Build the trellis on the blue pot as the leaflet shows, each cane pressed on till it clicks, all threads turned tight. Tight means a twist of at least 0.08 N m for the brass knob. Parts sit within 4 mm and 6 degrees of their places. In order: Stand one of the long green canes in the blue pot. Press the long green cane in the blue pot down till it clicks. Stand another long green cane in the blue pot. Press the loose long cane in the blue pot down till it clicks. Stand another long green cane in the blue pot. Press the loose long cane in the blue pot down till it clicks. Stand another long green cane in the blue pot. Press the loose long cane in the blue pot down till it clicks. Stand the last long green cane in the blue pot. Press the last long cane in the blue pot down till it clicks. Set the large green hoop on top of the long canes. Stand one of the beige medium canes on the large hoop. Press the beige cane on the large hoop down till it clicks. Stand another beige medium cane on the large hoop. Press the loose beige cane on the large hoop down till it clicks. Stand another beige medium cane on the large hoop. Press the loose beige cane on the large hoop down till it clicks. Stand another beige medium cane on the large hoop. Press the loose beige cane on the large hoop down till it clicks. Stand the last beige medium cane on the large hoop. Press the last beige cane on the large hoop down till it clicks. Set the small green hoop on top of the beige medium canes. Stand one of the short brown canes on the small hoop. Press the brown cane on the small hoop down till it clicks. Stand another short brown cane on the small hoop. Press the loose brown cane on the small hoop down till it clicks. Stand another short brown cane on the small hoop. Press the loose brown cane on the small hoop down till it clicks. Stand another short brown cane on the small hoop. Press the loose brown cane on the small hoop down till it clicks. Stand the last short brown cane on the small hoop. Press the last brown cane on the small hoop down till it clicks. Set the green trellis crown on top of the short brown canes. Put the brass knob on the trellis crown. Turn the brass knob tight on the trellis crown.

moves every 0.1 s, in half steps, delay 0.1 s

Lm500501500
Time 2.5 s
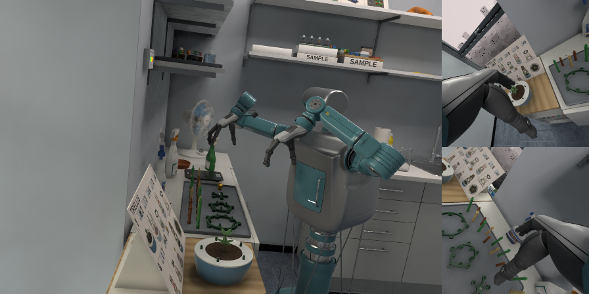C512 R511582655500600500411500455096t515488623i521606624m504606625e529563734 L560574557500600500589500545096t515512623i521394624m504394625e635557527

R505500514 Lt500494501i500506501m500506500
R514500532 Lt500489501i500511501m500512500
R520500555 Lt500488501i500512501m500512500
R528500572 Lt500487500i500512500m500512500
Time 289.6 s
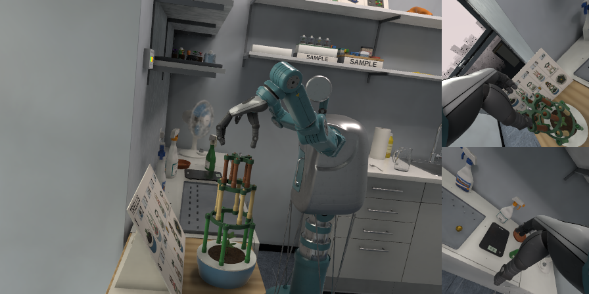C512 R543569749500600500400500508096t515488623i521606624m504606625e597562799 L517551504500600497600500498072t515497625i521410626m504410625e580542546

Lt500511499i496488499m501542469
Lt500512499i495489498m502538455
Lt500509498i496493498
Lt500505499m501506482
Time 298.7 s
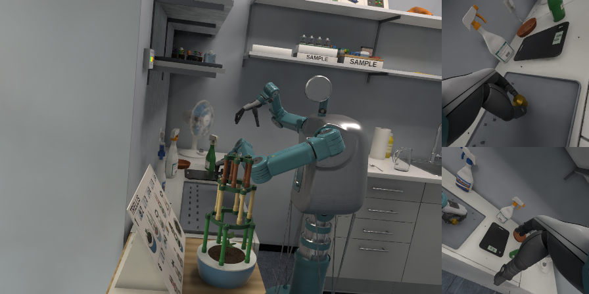C512 R543569749500600500400500508096t515488623i521606624m504606625e597562799 L515635690500600500590500457014t515473624i515434625m506455563e550597606

L501448400499470498500
L501448400499466498500e502480434
L503448399499464498500
L503450399499462498500
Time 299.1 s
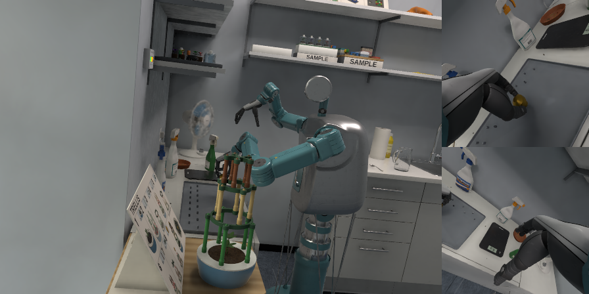C512 R543569749500600500400500508096t515488623i521606624m504606625e597562799 L516626672500600501597500476014t515473624i515434625m506455563e551595595

L501452403499462498500
L501452407497462500500e505474452
L503452409497462500500e501454447
L501454410499462498500e501432440
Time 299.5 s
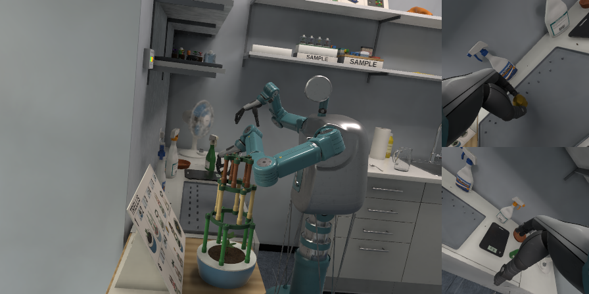C512 R543569749500600500400500508096t515488623i521606624m504606625e597562799 L516615651500600501600500502014t515473624i515434625m506455563e552591583

L501456413499460498500e503422440
L502456414499460498500e509420444
L501456417500462500500e517422445
L501456417500462500500e522424449
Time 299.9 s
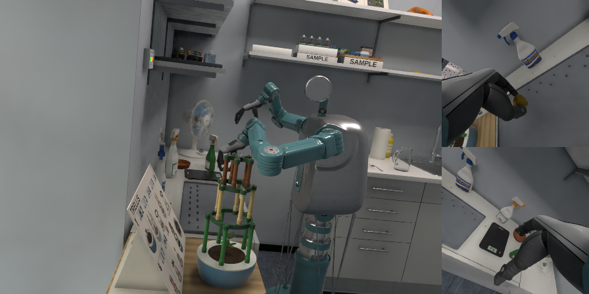C512 R543569749500600500400500508096t515488623i521606624m504606625e597563799 L517606633500600500595500530014t515473624i515434625m506455563e554575570

L501456417499462498500e527426453
L501458420499462498500e531430458
L501458420500462500500e534432465
L501458420500462500500e538438464
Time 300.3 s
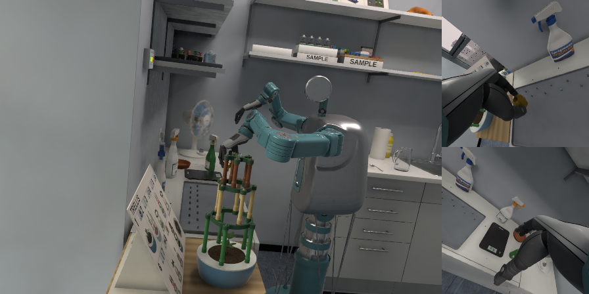C512 R543569749500600500400500508096t515488623i521606624m504606625e597563799 L517596613500600501581500559014t515473624i515434625m506455563e561556558

L500456418499462498500e539440469
Re500500500 L503456419499462498500e540448473
L503458419497462500500e541454475
L501456417498464501500e540456480
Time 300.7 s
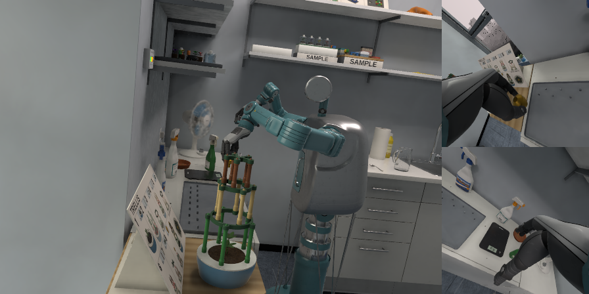C512 R543569749500600500400500508096t515488623i521606624m504606625e597563799 L518586596500600501562499579014t515473624i515434625m506455563e570545552

L500456416500464500500e541458482
L502454414500462500500e539460486
L501454413499462498500e535466490
L501452410497462500500e531470492
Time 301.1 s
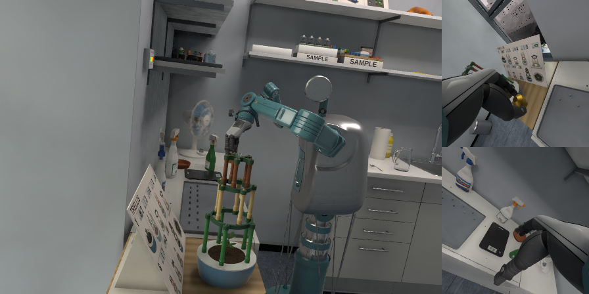C512 R543569749500600500400500508096t515488623i521606624m504606625e597563799 L518577578500600501538499593014t515473624i515434625m506455563e579537549

L501452407498462501500e528474494
L502450404498462501500e526470498
L502448402500464500500e521470502
L502446402497466500500e516470505
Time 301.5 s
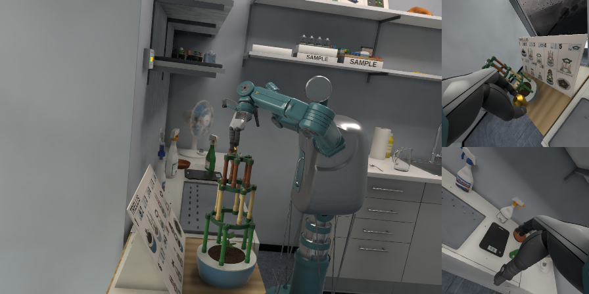C512 R543569749500600500400500508096t515488623i521606624m504606625e597563799 L518567558500600501511499599014t515473624i515434625m506455563e584531548

L502448402497468500500e510472510
L501448403497470500500e502476513
L499450404498474501500e493482515
L499452411498478501500e485486516
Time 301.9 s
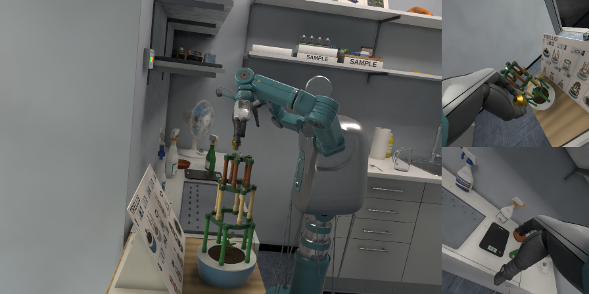C512 R543569749500600500400500508096t515488623i521606624m504606625e597563799 L519556537500600501487499599014t515473624i515434625m506455563e585526550

L500462428497484500500e481494514
L499472448497490500500e481500511
L497486472
hold
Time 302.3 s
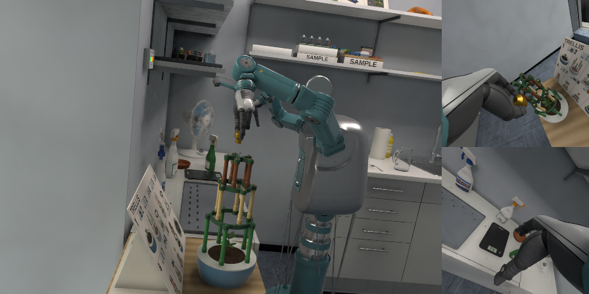C512 R543569749500600500400500508096t515488623i521606624m504606625e597563799 L519548523500600501476499597014t515473624i515434625m506455563e582525553

hold
L500500500
hold
B499504500
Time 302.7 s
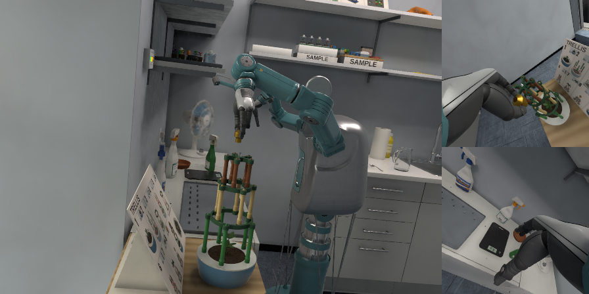C512 R543569749500600500400500508096t515488623i521606624m504606625e597563799 L519548522500600500477500597014t515473624i515434625m506455563e582525553

B498516500
L500502497500498500500 B495530500
B494539500
B494537500
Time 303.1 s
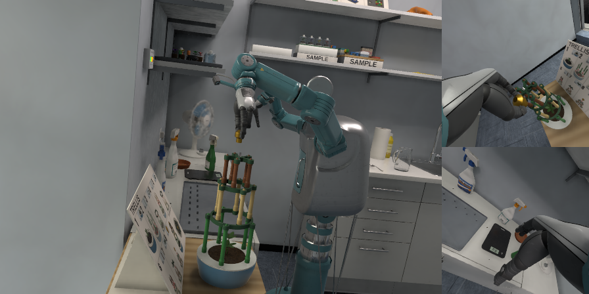C512 R544569740500600500400500508096t515488623i521606624m504606625e598563788 L520548514500600500476500597014t515473624i515434625m506455563e582525541

B496524500
Lt500489498i502510498
hold
hold
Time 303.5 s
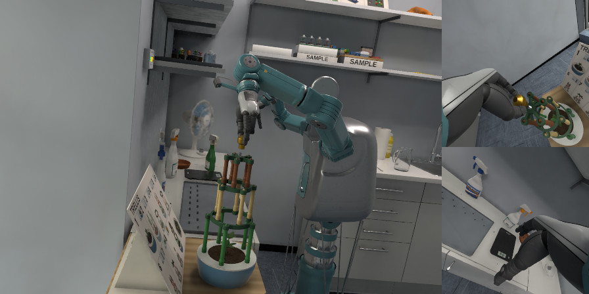C512 R545569730500600500400500508096t515488623i521606624m504606625e598563781 L521548504500600500476500597014t515473624i515434625m506455563e583525535

hold
hold
hold
L500498503
